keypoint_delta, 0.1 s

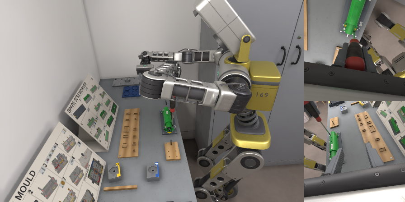R -83 566 1165, -5 47 -88, -100 0 5, 50. L 68 580 898, 0 100 0, 99 0 14, 29. Base. Camera 758, -4 52 85, 100 7 0

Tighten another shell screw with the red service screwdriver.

R500500500 L499495500492501508510501491 B500500500
